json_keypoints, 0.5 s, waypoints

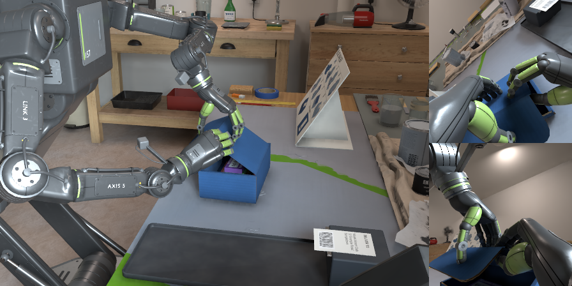R 440 -59 873, 34 91 -26, 66 -4 75, 2, tips 10 39 123, 20 54 124, 4 57 123, -13 59 121, -29 59 109. L 435 -20 875, -7 1 -100, -99 8 7, 75, tips 13 0 124, 21 -89 125, 4 -90 125, -13 -90 122, -28 -91 108. Base. Camera 567 -1153 1324, -12 92 -38, 99 13 0
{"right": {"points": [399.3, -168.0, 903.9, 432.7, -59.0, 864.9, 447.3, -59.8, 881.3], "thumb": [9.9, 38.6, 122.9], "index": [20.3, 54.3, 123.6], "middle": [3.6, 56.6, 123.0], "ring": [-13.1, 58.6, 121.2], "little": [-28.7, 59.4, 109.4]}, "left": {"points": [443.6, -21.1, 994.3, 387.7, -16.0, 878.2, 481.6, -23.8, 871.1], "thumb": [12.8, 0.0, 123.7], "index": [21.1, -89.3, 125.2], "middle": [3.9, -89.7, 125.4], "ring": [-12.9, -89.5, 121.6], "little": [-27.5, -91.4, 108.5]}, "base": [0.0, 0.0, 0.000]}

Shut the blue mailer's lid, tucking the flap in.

{"right": {"points": [398.3, -166.6, 905.3, 431.9, -57.4, 867.2, 445.3, -58.2, 882.0], "thumb": [17.7, 69.9, 107.9], "index": [19.6, 39.9, 117.8], "middle": [4.6, 48.6, 119.0], "ring": [-12.3, 53.5, 119.4], "little": [-28.8, 58.4, 108.6]}, "left": {"points": [470.7, -22.8, 977.9, 416.2, -17.7, 863.9, 494.9, -23.7, 853.8], "thumb": [16.1, -11.5, 124.7], "index": [21.1, -89.5, 125.2], "middle": [3.9, -89.5, 125.5], "ring": [-12.9, -89.7, 121.6], "little": [-27.6, -91.5, 108.4]}, "base": [0.2, -0.1, 0.000]}
